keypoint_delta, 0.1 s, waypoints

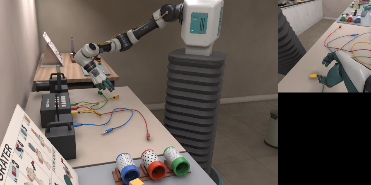R -150 421 1346, 45 79 40, 47 17 -86, 37, tips 15 21 124, 24 73 125, 7 73 125, -10 40 66, -21 39 60. Base. Camera 503, 1 32 95, 100 -4 0

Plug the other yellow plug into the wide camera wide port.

R516502516475519484494503495t500500500i500500500m500500500r500500500l500499499 B500500500
